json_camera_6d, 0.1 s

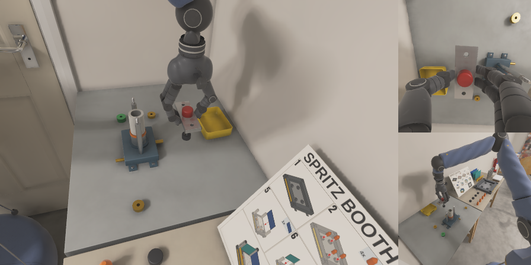R -32 -53 674, -8 73 68, -95 14 -27, 38, tips 0 -30 176, 15 30 178, -15 30 178. Base. Camera 578, 8 -73 -68
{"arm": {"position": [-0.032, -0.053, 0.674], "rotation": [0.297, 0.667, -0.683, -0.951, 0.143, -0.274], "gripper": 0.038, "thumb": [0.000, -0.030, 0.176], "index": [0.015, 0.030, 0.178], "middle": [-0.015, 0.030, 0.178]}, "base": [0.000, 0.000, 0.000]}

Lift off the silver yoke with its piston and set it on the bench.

{"arm": {"position": [-0.032, -0.025, 0.699], "rotation": [0.297, 0.669, -0.681, -0.952, 0.151, -0.267], "gripper": 0.023, "thumb": [0.000, -0.009, 0.169], "index": [0.015, 0.013, 0.173], "middle": [-0.015, 0.013, 0.173]}, "base": [0.000, 0.000, 0.000]}
